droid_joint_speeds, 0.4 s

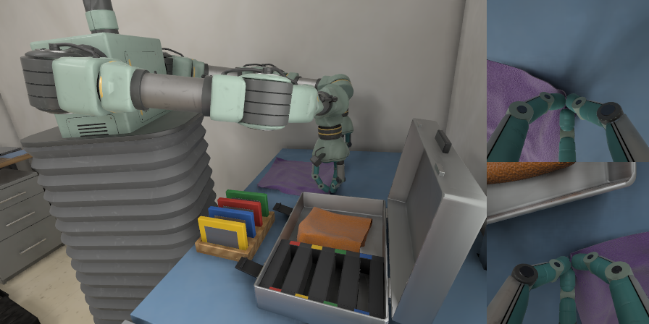R joints 80 2 -97 64 -126 93 98, 562 37 835, 4 1 -100, -47 88 -1, 2, tips 0 -5 146, 11 7 146, -8 4 143. L joints 76 30 -84 59 -130 97 27, 626 269 835, 1 0 -100, 89 46 1, 3, tips 0 5 147, 8 -7 147, -11 -7 144. Torso joints 376. Base. Camera 440 -687 1204, -15 92 -35, 99 12 -11

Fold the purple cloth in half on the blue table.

[0.37, 0.19, 0.11, 0.54, -0.08, 0.13, 0.30, 1.00, 0.000, 0.000, 0.000, 0.000, 0.000, 0.000, 0.000, 0.000, 0.000, 0.33, 0.12, 0.09, 0.27, -0.06, 0.30, -0.01, 1.00, 0.000, 0.000, 0.000, 0.000, 0.000, 0.000, 0.000, 0.000, 0.000, 0.002, 0.000, 0.000, 0.000]
